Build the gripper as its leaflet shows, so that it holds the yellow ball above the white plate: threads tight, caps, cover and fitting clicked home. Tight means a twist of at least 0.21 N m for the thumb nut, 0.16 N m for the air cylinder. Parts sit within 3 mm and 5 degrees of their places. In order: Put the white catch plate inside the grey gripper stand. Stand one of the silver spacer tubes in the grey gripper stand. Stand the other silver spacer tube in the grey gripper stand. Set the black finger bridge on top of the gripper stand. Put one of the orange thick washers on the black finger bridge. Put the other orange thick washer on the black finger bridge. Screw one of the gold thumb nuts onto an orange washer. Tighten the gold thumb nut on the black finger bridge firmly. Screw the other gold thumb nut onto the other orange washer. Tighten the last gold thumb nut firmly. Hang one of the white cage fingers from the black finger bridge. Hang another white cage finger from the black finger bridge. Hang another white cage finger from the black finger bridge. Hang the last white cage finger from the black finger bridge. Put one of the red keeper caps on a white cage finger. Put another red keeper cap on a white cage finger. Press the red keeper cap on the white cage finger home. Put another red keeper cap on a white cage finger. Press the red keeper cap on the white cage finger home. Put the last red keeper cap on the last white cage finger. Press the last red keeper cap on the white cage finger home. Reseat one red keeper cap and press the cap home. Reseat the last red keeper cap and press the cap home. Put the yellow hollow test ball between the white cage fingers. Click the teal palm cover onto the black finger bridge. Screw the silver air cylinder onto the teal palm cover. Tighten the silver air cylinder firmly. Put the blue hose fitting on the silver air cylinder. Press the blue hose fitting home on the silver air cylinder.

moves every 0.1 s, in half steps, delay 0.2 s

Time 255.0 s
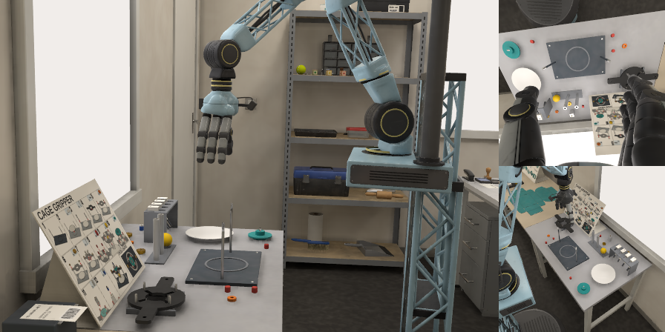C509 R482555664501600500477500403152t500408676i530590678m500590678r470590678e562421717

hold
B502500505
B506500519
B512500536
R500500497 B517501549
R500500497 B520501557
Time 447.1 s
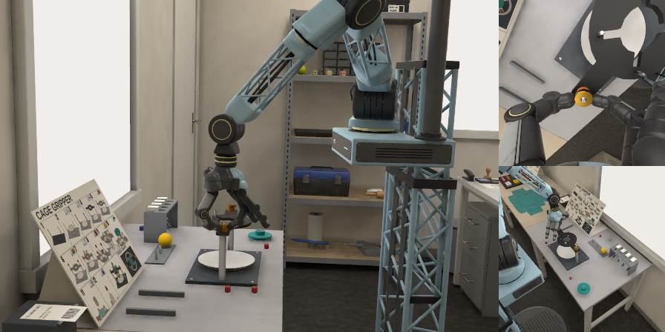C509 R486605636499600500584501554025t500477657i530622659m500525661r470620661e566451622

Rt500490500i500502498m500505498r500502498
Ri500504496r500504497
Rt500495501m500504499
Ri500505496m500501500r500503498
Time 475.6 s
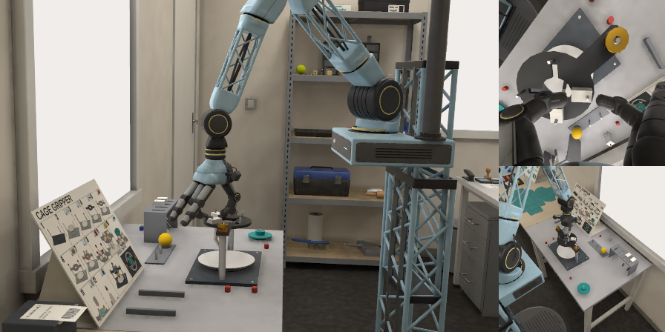C509 R478601662501600500424500435046t500464658i530625657m500534660r470624657e527427677

R437488612500524500500
R439494611500526500500
R436498610500526500500
R437502612500526500500
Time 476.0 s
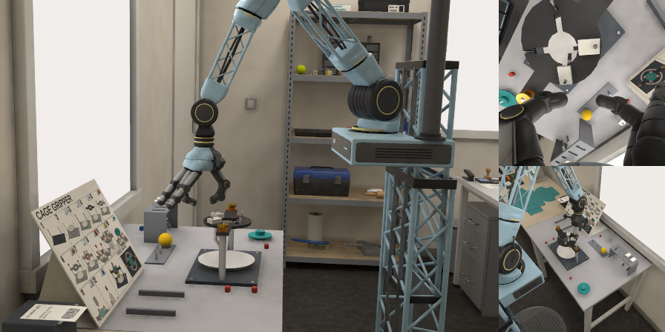C509 R466597684501600500415500447046t500464658i530625657m500534660r470624657e522426690

R437502612501528502500
R437504612501530502500e463524544
R439504611500530500500e463526544
R440506612500528500500e463532547
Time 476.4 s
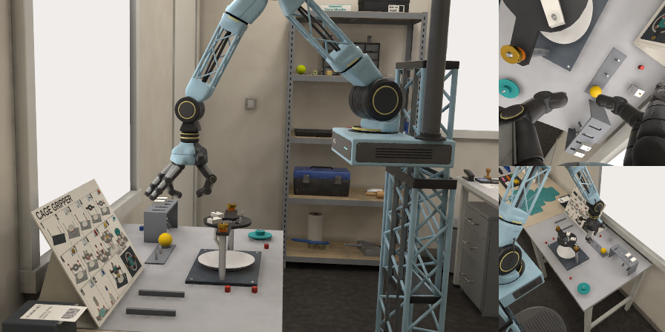C509 R453597708501600500406501466046t500464658i530625657m500534660r470624657e514430701

R437508612501528502500
R439510611501526502500
R438512609501526502500
R439514611500524503500
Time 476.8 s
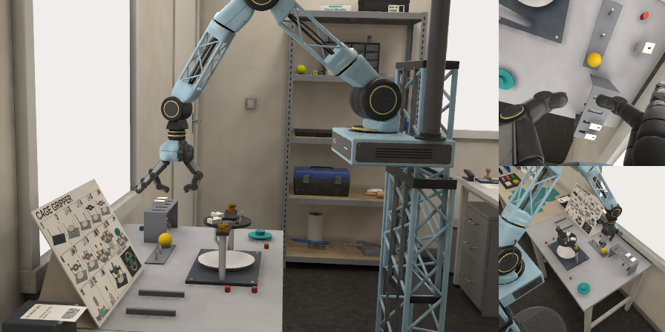C509 R439598732501600500401501486046t500464658i530625657m500534660r470624657e505438712

R441518607500520503500
R454522584500514500500
R467524556500510500500
R482514526
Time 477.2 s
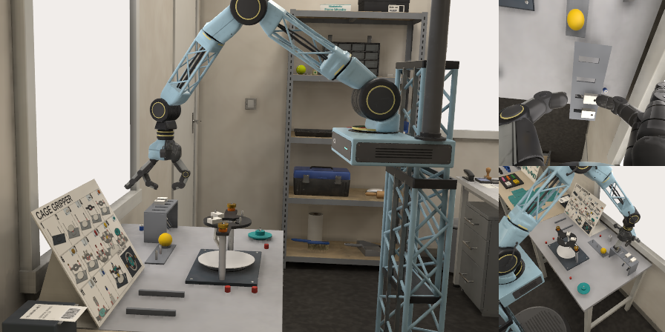C509 R427602755501600499400501503046t500464658i530625657m500534660r470624657e497449723

hold
hold
R500500497501500502500
hold
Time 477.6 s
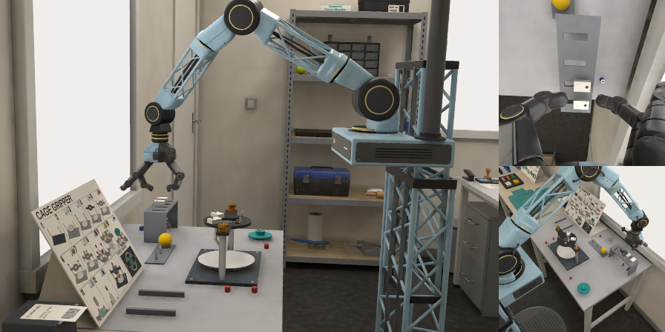C509 R424604760501600499400501506046t500464658i530625657m500534660r470624657e496451725

R502504499
R502518499
R500538497
R499548498e482532499
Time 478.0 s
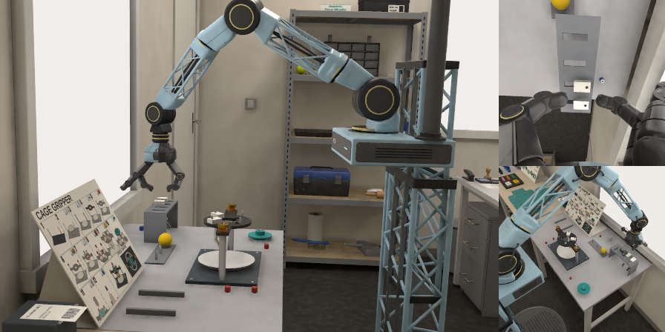C509 R424605760500600499400500506046t500464658i530625657m500534660r470624657e495452725

R500544500e484530499
R500530500e488520501
R500518500
R500508500
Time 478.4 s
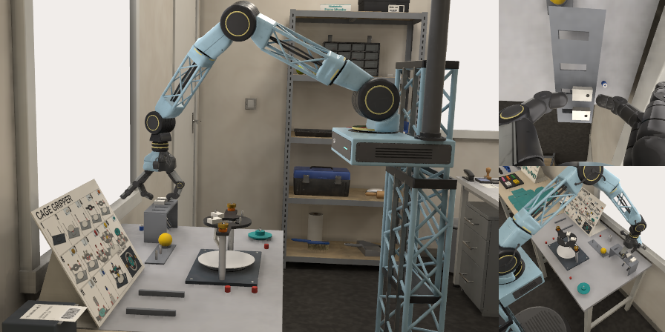C509 R424614759501600499400501506046t500464658i530625657m500534660r470624657e492458725

hold
R500500500
hold
Rm500498500
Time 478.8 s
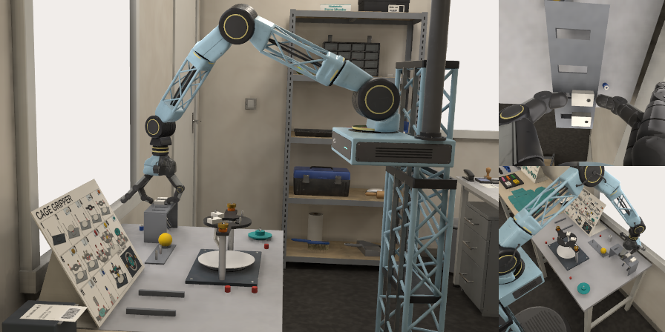C509 R424616759500600499400500506046t500464658i530625657m500534660r470624657e492459725

Rt500504500m500495500
Rt500507500m500492500
Rt500510500m500501500
Rm500499499
Rt500502499i500499501m500493497r500498502
Rt500505496i500496504m500482493r500493506
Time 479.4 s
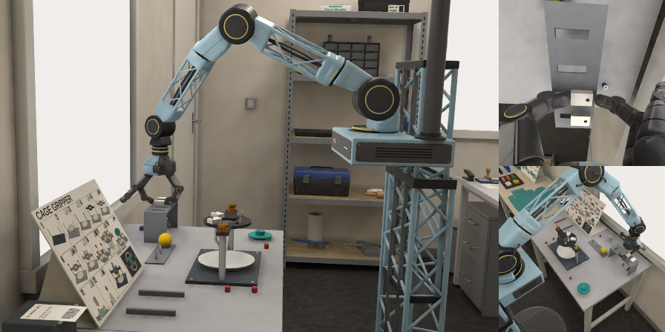C509 R423616759500600499400500506037t500472658i530625657m500532660r470624657e492459725

Rt500510493i500492506m500473487r500493506
Rt500512493i500491507m500476488r500492506
Rt500516493i500492506m500476489r500492506
Ri500492505r500492506
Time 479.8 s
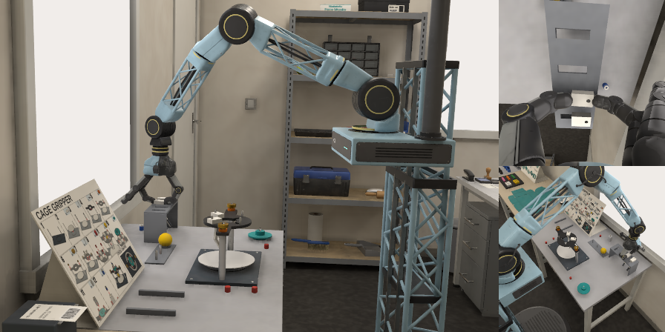C509 R424616759500600499400500506029t500473656i530618662m500526658r470618662e492459726

Ri500492505r500492505
Ri500492505r500492505
Ri500492505r500492505
Ri500492505r500492505
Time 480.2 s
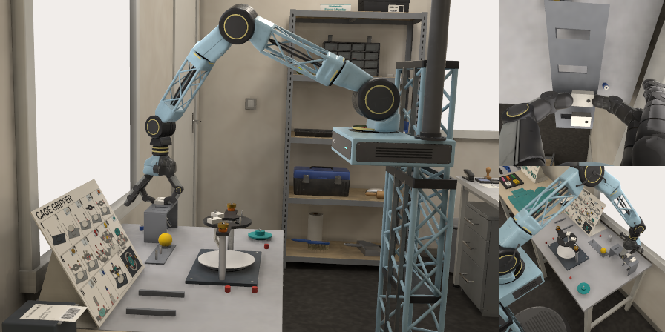C509 R424616759500600499400500506029t500474657i530608669m500526659r470608669e492459726

R500496500i500492504r500493504
R500482500
R500464500
R500444500i500497501
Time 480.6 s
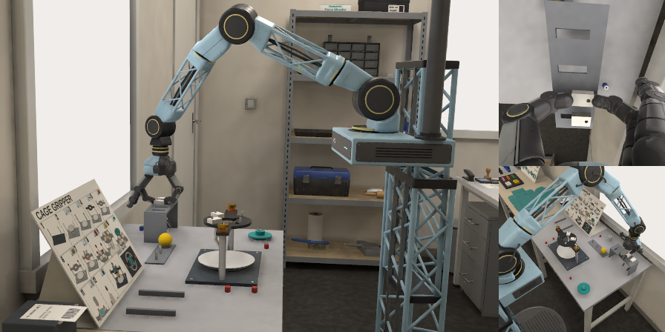C509 R424615759500600499400500506029t500474657i530599675m500526659r470599675e492458725

R500428500
R502420499
R503418500
R503418500499502498500
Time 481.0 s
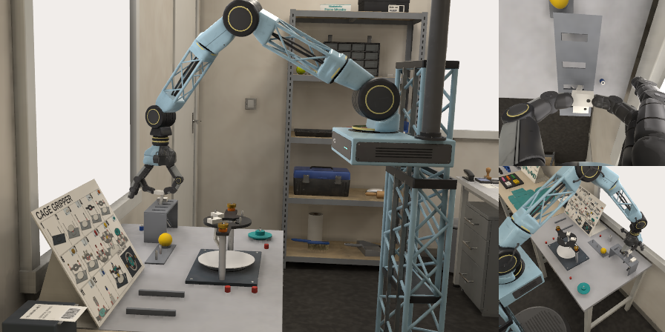C509 R423603759500600499400500506029t500474657i530595676m500526659r470598675e497448724

R505416494499508498500
R528418468500526500500e544444456
R553426438500546500500
R572442417499560498500
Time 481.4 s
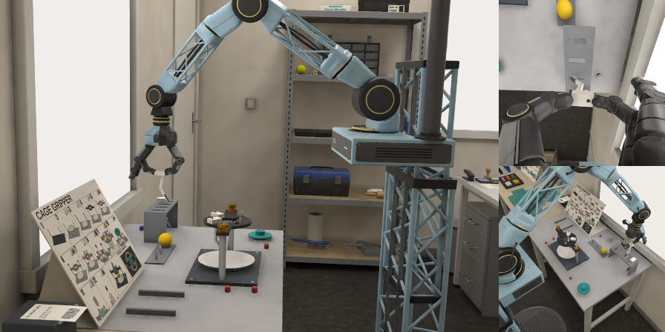C509 R425585758500600499401500511029t500474657i530595676m500526659r470598675e506437720

R580460410499568498500
R581474409500572497500
R579480409500574497500
R577486413499574498500
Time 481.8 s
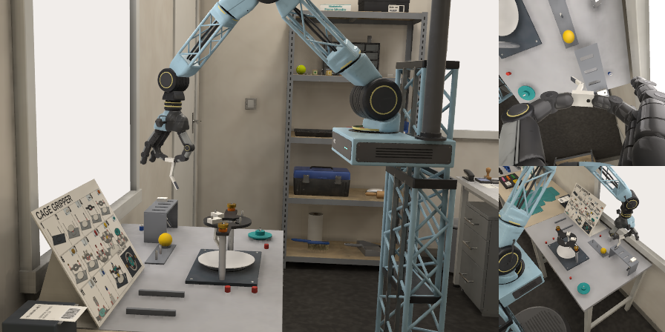C509 R440574741499600499415500553029t500474657i530595676m500526659r470598675e520424703

R574492420499574498500e557478423
R571494422499572498500e555484424
R567496420499568498500
R567498423499566498500
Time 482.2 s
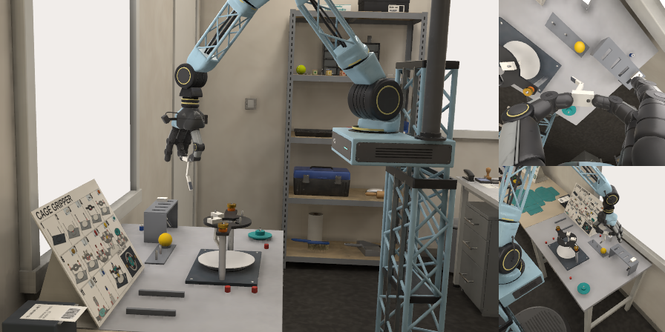C509 R456571723499600499456500590029t500474657i530595676m500526659r470598675e533418687

R568500427500566497500
R565502427499564498500
R565504424499564498500
R566506426499562498500
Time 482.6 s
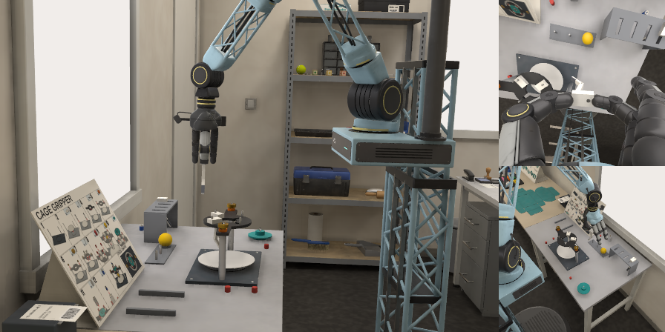C509 R470570707499600500505500600029t500474657i530595676m500526659r470598675e545415674

R568508425499560498500e563504434
R570514421499558498500e564508433
R575522417500556497500e565510437
R565528427502548499500e552514447
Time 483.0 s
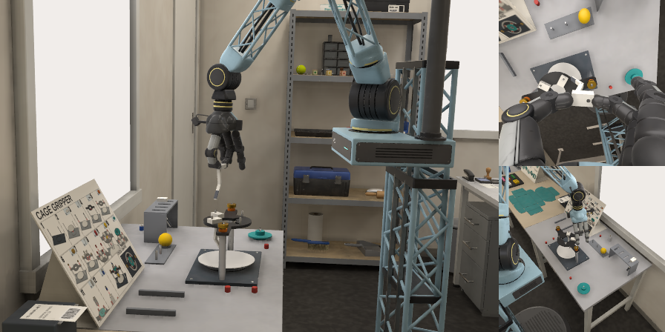C509 R484572691499600500549501587029t500474657i530595676m500526659r470598675e559416661

R547534446500536500500e530518457
R527530469499522498500
R511514489
R503502500
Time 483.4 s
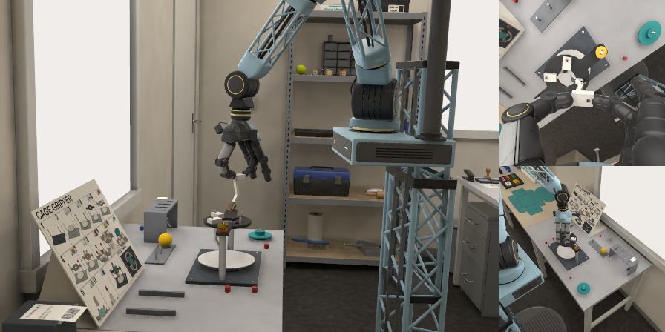C509 R497578676499600501574500567029t500474657i530595676m500526659r470598675e567419651

hold
hold
R498522501498498504500
R500542503495498506500
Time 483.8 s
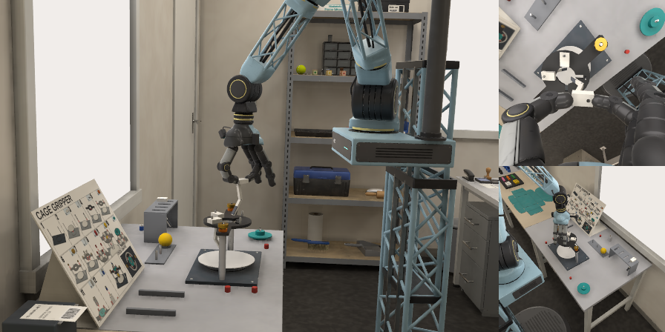C509 R497579676500600500575500566029t500474657i530595676m500526659r470598675e566419651

R500552503
R498550501
R502550499501500502500
R500550500
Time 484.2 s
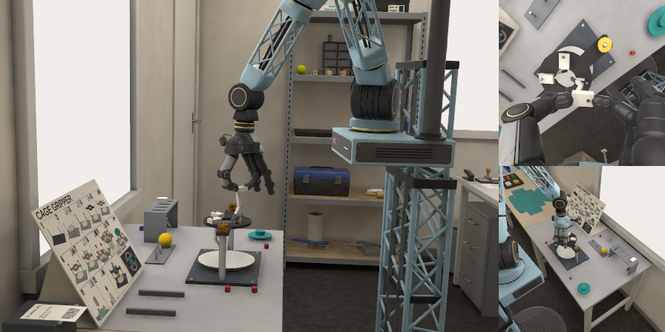C509 R497588676497600498575503567029t500474657i530595676m500526659r470598675e557422652

R501542502e467524493
R501528502e476518496
R500514500e488510497
hold
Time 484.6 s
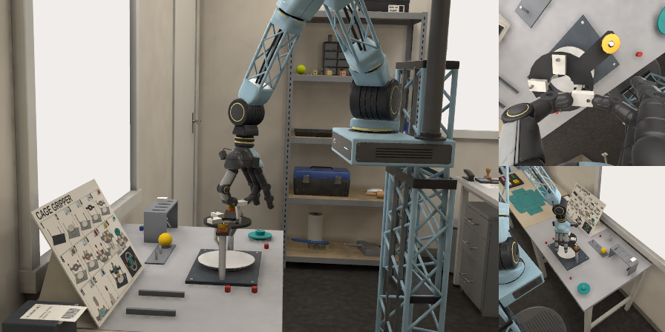C509 R497598676497600499575503567029t500474657i530595676m500526659r470598675e551428650

hold
hold
R502506499500502500500
R502514499
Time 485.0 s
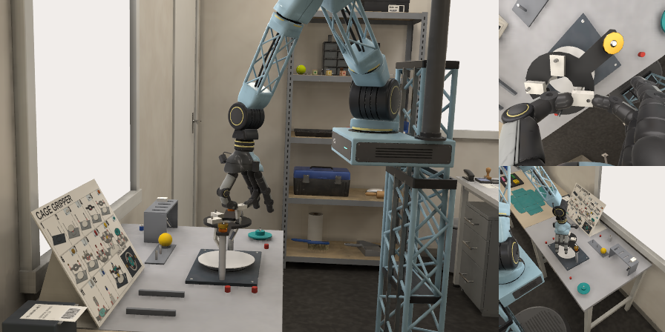C509 R497599676496600499575504567029t500474657i530595676m500526659r470598675e550428650

R500518500
R500516500
hold
hold
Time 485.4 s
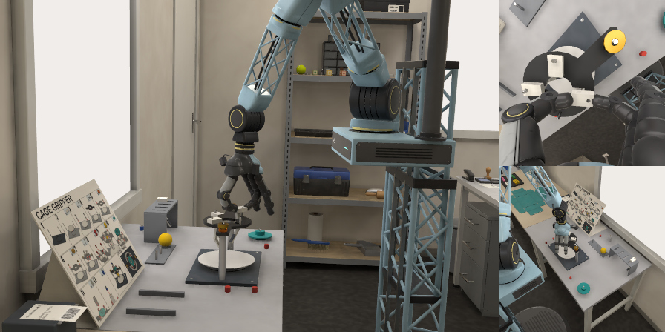C509 R497602676496600499575504566029t500474657i530595676m500526659r470598675e547430649

hold
R501510502
R501520502
R500520500
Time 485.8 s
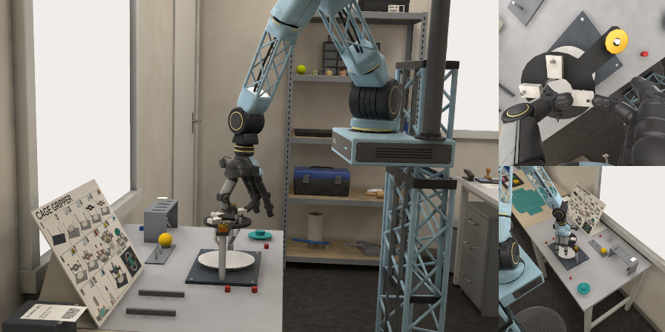C509 R497603676496600499575504566029t500474657i530595676m500526659r470598675e546431650

R502514499
R503508500
hold
hold
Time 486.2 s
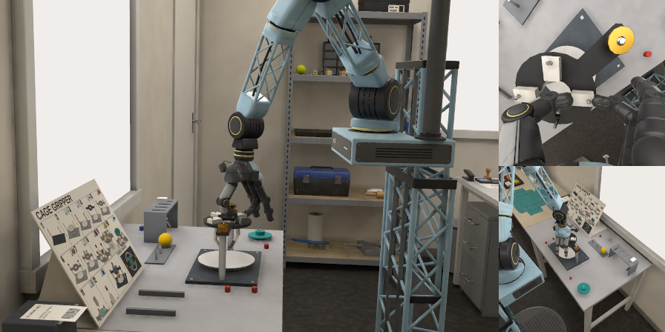C509 R497606676496600499575504566029t500474657i530595676m500526659r470598675e544433649

Rt500512494m500481492
R500502500t500504498m500493498
Rt500499500m500499500
Rm500501500
hold
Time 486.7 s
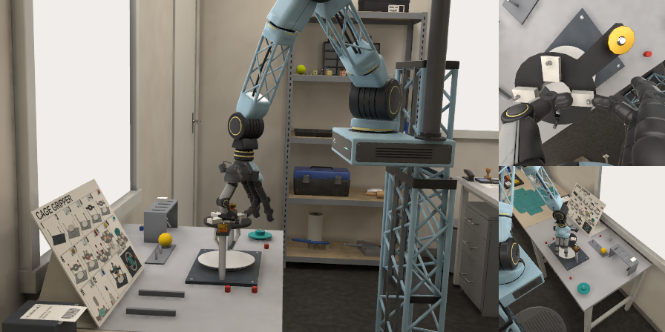C509 R497606676496600499575504566032t500472657i530595676m500527658r470598675e544433649

Rt500499500
Rt500497500m500503501
Rt500492501i500510495m500507501r500509495
Rt500491502i500517491m500508502r500515491
Rt500495501i500517490m500509503r500520487
R501500502i500516489m500508503
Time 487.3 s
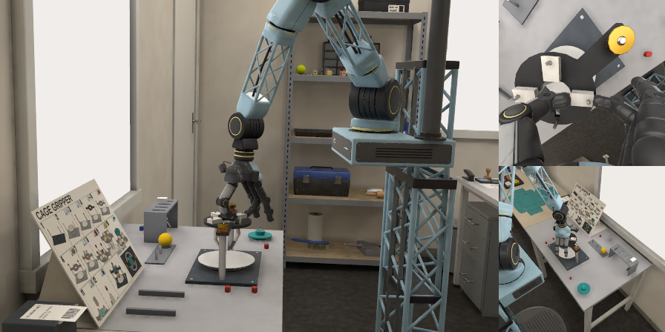C509 R497606676496600499575504566039t500467657i530600674m500529658r470603673e544433649

Ri500513490m500508504r500510492
Ri500510493m500501501r500506495
Ri500506495m500497499r500505496
R500498500m500496499
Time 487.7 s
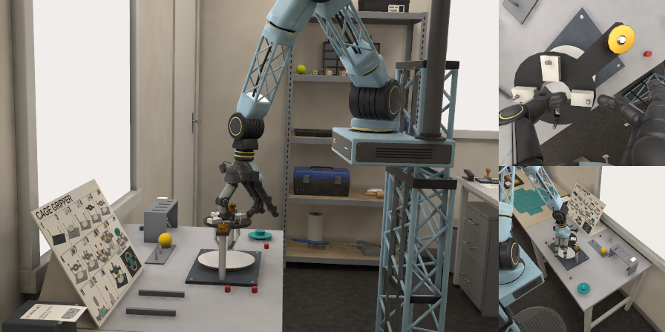C509 R497606676496600499575504566051t500464658i530620661m500538661r470620661e544433649

Rt500501500i500501499
Rr500502498
Rm500499500
Rr500503497
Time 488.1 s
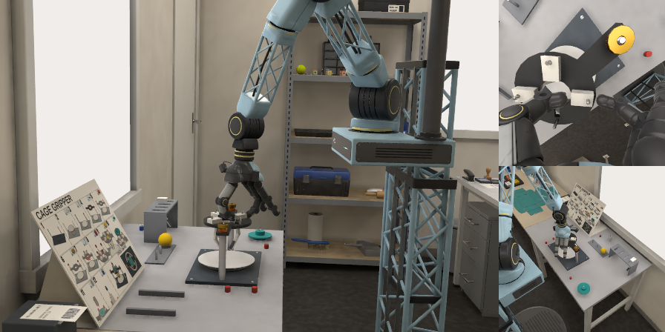C509 R497606676496600499575504566046t500464658i530624657m500534660r470622659e544433649

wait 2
R500480500
R496458505500498500500
R476444534500480500500
R451444564500460500500e490472546
R432458588500448497500
